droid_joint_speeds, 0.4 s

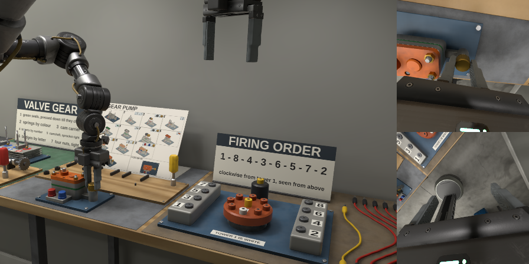R joints -31 147 40 90 -83 46 128, 499 -389 486, 0 0 -100, 0 -100 0, 110. L joints 94 18 -129 112 -53 -9 -158, 438 172 55, 0 0 -100, 40 -92 0, 29. Torso joints 863. Camera 36 -891 484, 60 77 -22, 79 -61 3

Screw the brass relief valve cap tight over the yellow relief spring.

[0.00, 0.00, 0.00, 0.00, 0.00, 0.00, 0.00, 0.00, -0.01, 0.01, 0.01, 0.00, -0.01, 0.00, 0.12, 0.60, 0.000]
